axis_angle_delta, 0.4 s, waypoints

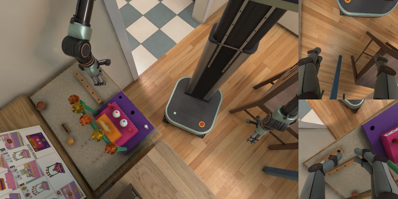R 283 -503 908, 0 0 -100, 80 60 0, 28, tips 0 -23 146, 12 22 147, -12 21 146. L 144 333 625, -3 12 -99, -100 1 4, 126, tips 0 75 145, 12 -74 147, -12 -74 147. Base. Camera 471 -112 1592, -25 -18 -95, -41 91 -7

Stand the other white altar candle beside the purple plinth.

right position: -5.5 -13.7 -1.4; rotation: -0.94 -0.29 0.16 0.1; gripper: 2.9; thumb: 0.0 0.0 0.0; index: 0.0 0.1 0.0; middle: 0.0 0.1 0.1
left position: 0.0 0.0 0.0
base: 0.0 0.0 0.0
